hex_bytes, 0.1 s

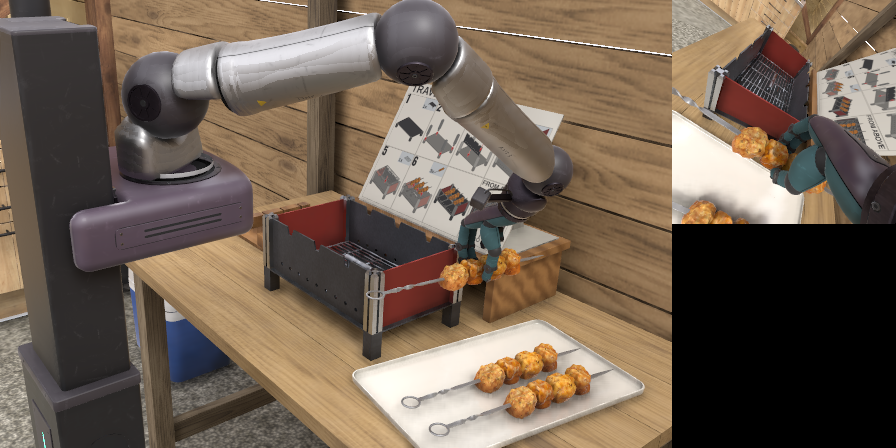R 255 518 1111, 0 100 0, -49 0 87, 21, tips 15 23 124, 23 65 125, 7 54 126, -10 43 56, -22 41 51. Base. Camera 686, 1 37 93, 100 -2 0

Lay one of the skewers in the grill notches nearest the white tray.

84F89771F7FD8037EEEE9800800800800800800800800800800800800800800800800800800
